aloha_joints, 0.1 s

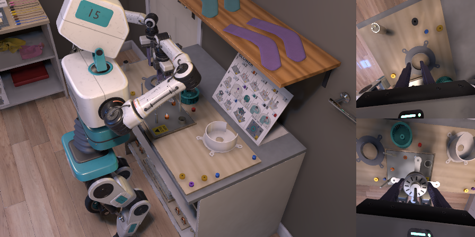R joints 119 11 -97 100 -62 85 -91, 361 15 1026, 0 -1 -100, -5 -100 1, 81. L joints 117 61 -116 103 -78 85 -63, 448 330 945, 0 0 -100, 98 -21 0, 31. Torso joints 334. Base. Camera -227 -1247 2142, 34 64 -69, 89 -46 0
[2.035, 1.062, -2.019, 1.804, -1.368, 1.487, -1.097, 0.24, 2.078, 0.191, -1.698, 1.743, -1.082, 1.477, -1.593, 0.63, 0.334, 0.000, 0.000, 0.000]

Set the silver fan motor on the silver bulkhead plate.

[2.037, 1.062, -2.018, 1.805, -1.366, 1.489, -1.095, 0.24, 2.041, 0.066, -1.714, 1.635, -1.106, 1.441, -1.590, 0.55, 0.334, 0.000, 0.000, 0.000]
